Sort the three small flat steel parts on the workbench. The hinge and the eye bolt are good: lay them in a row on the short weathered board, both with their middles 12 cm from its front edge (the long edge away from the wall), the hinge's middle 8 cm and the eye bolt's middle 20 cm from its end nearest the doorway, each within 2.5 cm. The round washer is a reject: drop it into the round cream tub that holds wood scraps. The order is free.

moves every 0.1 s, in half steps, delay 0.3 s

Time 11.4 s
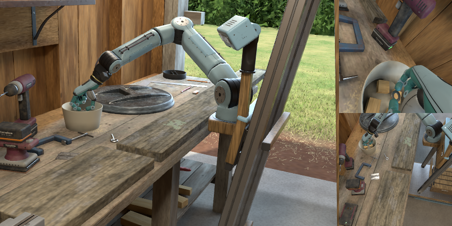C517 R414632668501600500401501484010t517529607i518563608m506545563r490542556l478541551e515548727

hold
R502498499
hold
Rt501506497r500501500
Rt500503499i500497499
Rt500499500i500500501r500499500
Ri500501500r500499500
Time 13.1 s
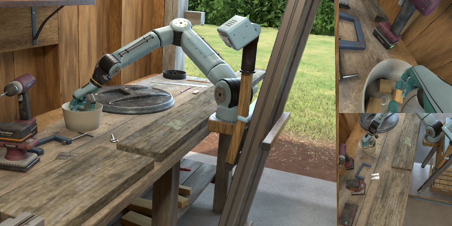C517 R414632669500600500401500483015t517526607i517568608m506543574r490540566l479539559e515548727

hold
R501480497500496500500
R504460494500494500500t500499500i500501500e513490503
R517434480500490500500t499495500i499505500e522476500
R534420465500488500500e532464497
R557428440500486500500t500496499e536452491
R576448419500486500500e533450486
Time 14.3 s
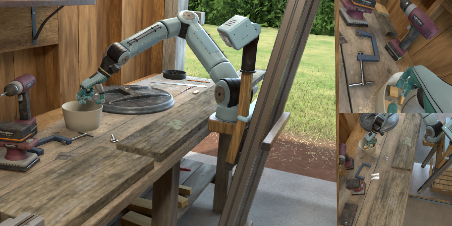C517 R428619654500600500404500471023t517520606i516573608m506543574r490541566l479539559e522538725

R589556406499486498500e466510486
R579572418498486501500e452534493
R566584431498484501500e442552500
R546584452e441566507
R528572470500492500500
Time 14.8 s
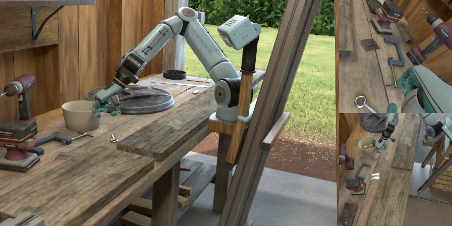C517 R447630634500600500408500461023t517520606i516573608m506543574r490541566l479539559e518537721

R515550486
hold
R503510496500498500500
hold
hold
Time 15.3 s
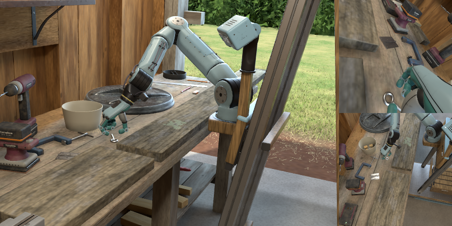C517 R452641629500600500410500457023t517520606i516573608m506543574r490541566l479539559e509547722

R502498499
hold
hold
R503498501
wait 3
R502500499
R503514501
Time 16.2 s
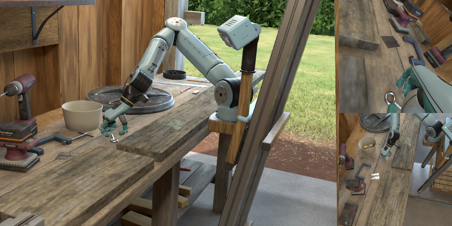C517 R452641629500600500410500457023t517520606i516573608m506543574r490541566l479539559e509547722

R503528501
R503538501
R503538501
R503530501
R502520499
R502514499
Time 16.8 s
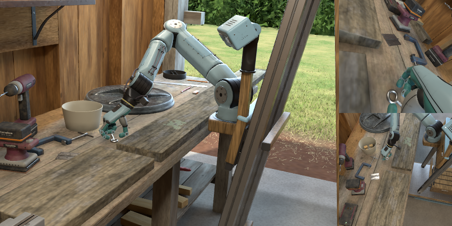C517 R452646629500600500410500457023t517520606i516573608m506543574r490541566l479539559e507552724

Rt500502501i500499501
R502508499t500504501i500496501
R502506499
R502506499t500505500i500496501
Ri500496501
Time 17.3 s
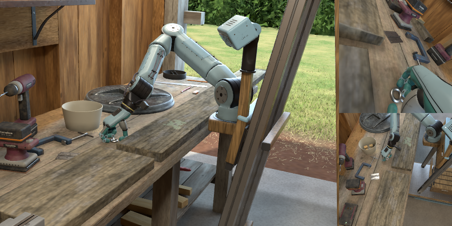C517 R452648629500600499410500457023t517520606i517573607m506543574r490541566l479539559e506554724

Ri500496501
Ri500496501
Rt500499501i500500501
Rt500503500i500497500m500500498r500500498l500501499
Rt501507498i501494498m500500497r500500497l501500497
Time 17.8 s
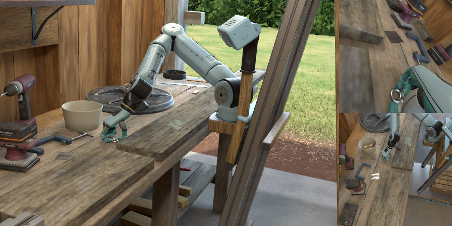C517 R452648629500600500410500457016t516524606i517567607m506543574r490541566l479539559e506554724

Rt501508498i501492498m500500497l501500497
Rt501508498i501491498m500500497r500500497l501500497
Rm500500497r500500497
Rm500500497l500500498
Rm500500497r500500497l500500498
hold
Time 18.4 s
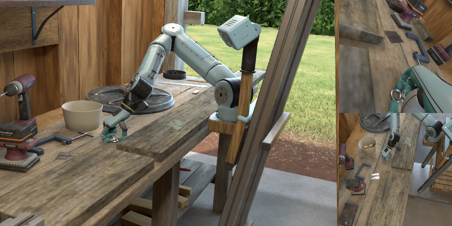C517 R452648629500600499410500457014t517526605i517567606m506543570r490540562l479539555e506554724

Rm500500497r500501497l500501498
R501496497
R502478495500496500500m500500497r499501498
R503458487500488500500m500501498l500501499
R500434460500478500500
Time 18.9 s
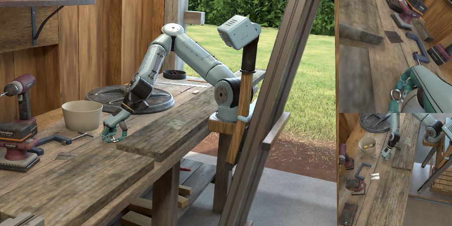C517 R452648629500600499410500457013t517527606i517567607m506543565r491541558l479540552e506554724

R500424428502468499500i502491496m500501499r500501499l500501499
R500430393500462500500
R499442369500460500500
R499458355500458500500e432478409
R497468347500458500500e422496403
